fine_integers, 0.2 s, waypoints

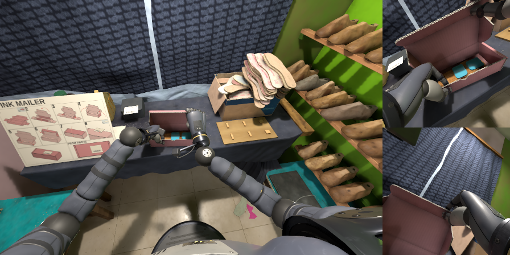R 584 -77 926, 90 12 -43, 44 -7 90, 0, tips 15 48 122, 16 59 126, 7 45 62, -10 43 56, -22 41 51. L 545 54 796, -3 -29 -96, -99 15 -2, 0, tips 16 -39 123, 17 -50 125, 6 -45 62, -10 -43 56, -22 -42 51. Base. Head -10 50. Camera 121 -13 1378, 64 -11 -76, -17 -98 0
58390,-7694,92586,15615,15669,11106,0,1527,4756,12249,1568,5892,12592,655,4495,6242,-991,4293,5596,-2173,4141,5107,54528,5442,79570,18920,-22161,3049,0,1607,-3875,12343,1713,-4950,12474,619,-4514,6221,-991,-4279,5599,-2180,-4163,5134,0,0,0,-1757,8717

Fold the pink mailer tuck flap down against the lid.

58109,-7754,90463,15869,15831,10934,0,1528,5051,12101,1629,5192,12344,647,4439,6299,-1003,4321,5576,-2113,4066,5172,54448,5451,78260,18899,-22119,2787,0,2057,-7552,10242,2547,-1369,10008,618,-4463,6285,-1003,-4306,5582,-2144,-4163,5132,0,-1,-2,-1760,8716
